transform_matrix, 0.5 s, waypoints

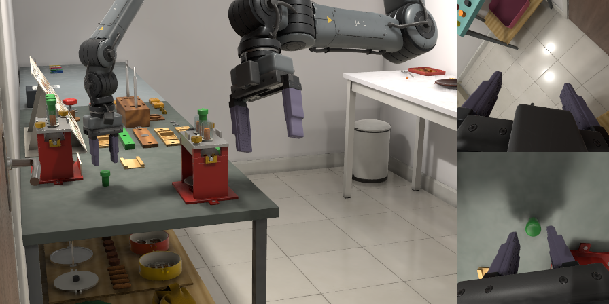R 456 -356 76, 0 0 -100, 100 -2 0, 43. L 527 493 329, 18 44 -88, 29 -88 -38, 94. Base. Camera 1136 1326 593, -52 -81 -27, -84 54 0
right matrix: 0.020 1.000 0.004 0.456 1.000 -0.020 0.004 -0.356 0.004 0.004 -1.000 0.076; gripper: 0.043
left matrix: 0.939 0.294 0.178 0.527 0.193 -0.879 0.436 0.493 0.285 -0.375 -0.882 0.329; gripper: 0.094
base: 0.000 0.000 0.000

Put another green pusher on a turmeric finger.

right matrix: 0.021 1.000 0.004 0.457 1.000 -0.021 0.004 -0.357 0.004 0.004 -1.000 0.041
